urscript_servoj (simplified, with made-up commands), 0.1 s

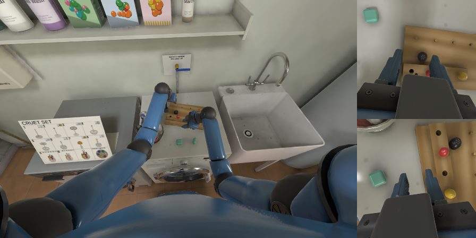R joints -5 8 102 25 -88 -70, 548 -84 99, 32 45 -83, 94 -25 22, 34. L joints -19 36 69 1 -76 1, 710 -6 141, 45 -17 -88, -31 -95 2, 55. Torso joints 749. Base. Camera 102 -7 813, 56 -5 -83, -8 -100 0
right: servoj([-0.0790, 0.1414, 1.7876, 0.4403, -1.5330, -1.2243])
right: rq_move(163)
left: servoj([-0.3330, 0.6306, 1.1999, 0.0148, -1.3284, 0.0222])
left: rq_move(106)
set_torso([0.749])
set_base([0.000, 0.000, 0.0000])

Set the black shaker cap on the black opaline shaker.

right: servoj([-0.0810, 0.1395, 1.7889, 0.4398, -1.5318, -1.2226])
left: servoj([-0.3844, 0.6197, 1.0785, -0.0548, -1.1862, 0.1188])
set_base([0.000, 0.000, 0.0001])
